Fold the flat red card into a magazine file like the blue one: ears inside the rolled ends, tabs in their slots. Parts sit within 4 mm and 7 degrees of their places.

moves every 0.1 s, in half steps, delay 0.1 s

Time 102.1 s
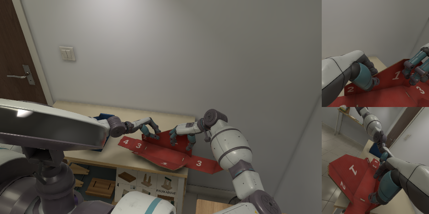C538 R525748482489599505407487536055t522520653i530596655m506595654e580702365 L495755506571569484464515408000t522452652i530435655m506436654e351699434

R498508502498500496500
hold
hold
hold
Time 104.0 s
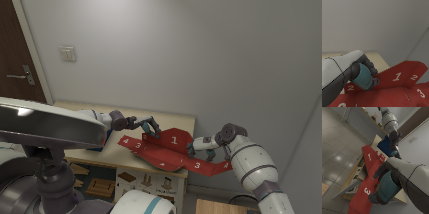C538 R550749461502598522405495530055t522520653i530596655m506595654e597698336 L496755508566570473464498407000t521453652i530436654m506436654e354691440

R543552429528484481500 L506504516484500506500e528490515
R536572442528484481500 L506506517483500506500
R533584454528488483500 L506508517483500506500
R527596469525492489500 L506506516484502506500
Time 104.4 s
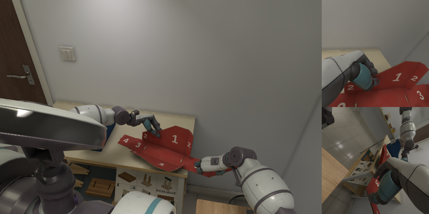C538 R559758447512589543402503520055t522520653i530596655m506595654e603695314 L497755510563569465464485408000t521453652i530436654m506436654e360688443

R521600488523496494500 L505506514484502506500
R517596510520498496500 L505506514485500508500
R521586528514498497500e473546515 L504510516485500508500
R525560550 L506508516483500506500
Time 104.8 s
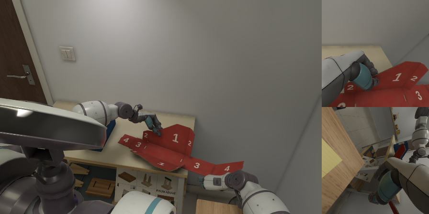C538 R564778444515580558402506516055t522520653i530596655m506595654e599702305 L498756513560567456465473410000t521453652i530436654m506435654e366688445

R528536561502500500500 L505510514483500506500
R529510563500502504500 L505508514484500506500
R528494553501502508500 L503508512484500506500
R518486534499500512500 L503506506
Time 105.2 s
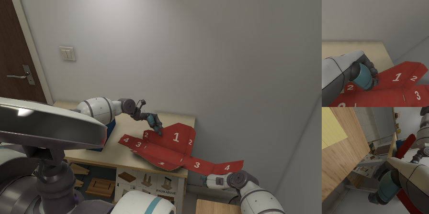C538 R570786456514578561401505516055t522520653i530596655m506595654e594710314 L499757516557564448467460414000t521453652i530436654m506436654e374688447

R508488515498500518500
R505488508498500520500
R502492504500500520500m499501501
R500494504499500514500 Lt499472488i499529485
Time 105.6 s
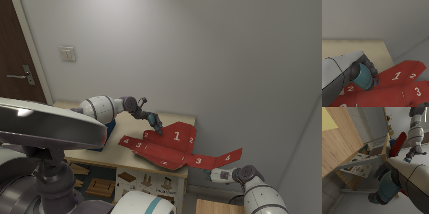C538 R572783460504580560401493516055t522520653i530596655m506595654e592712319 L499757517556563446467456416000t521453652i530436654m506436654e377687448

hold
hold
hold
hold
Rm500499499
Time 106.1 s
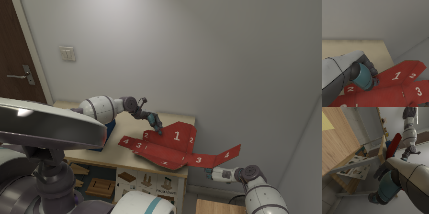C538 R572782461499580560402487516056t522520653i530596655m505597655e591713320 L499757517556563446468456416000t521453652i529437654m506436654e377687448

hold
R502500500
hold
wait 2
R497488506497500512500 L500504498504500498500
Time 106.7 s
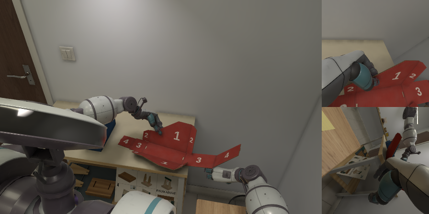C538 R572782461499580560402487516055t522520653i530596655m505596654e591713320 L499757517556563446468456416000t521453652i529437654m506436654e377687448

R491474515495500525500m501500500 L500502498508500497500
R490466521493500531500e491502533 L500502498510502497500
R488466521493500531500 L502504496510502497500
R490470515493500529500 L502506496512500497500
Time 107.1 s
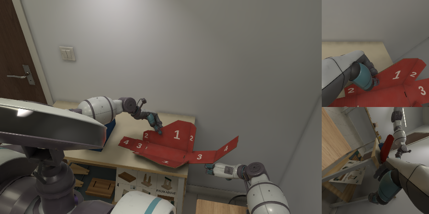C538 R570777463486581557405472516055t522520653i530596655m507595654e590714324 L499757517557564449467461414000t521454652i529436655m506437654e375688447

R489472511493500527500 L501506494514502497500e479500496
R489474509493500527500m499501501 L501502494516502494500i499530484m500502499
R489474509493502525500 L501502494516502494500
R485474512492504523500 L499504492516502494500
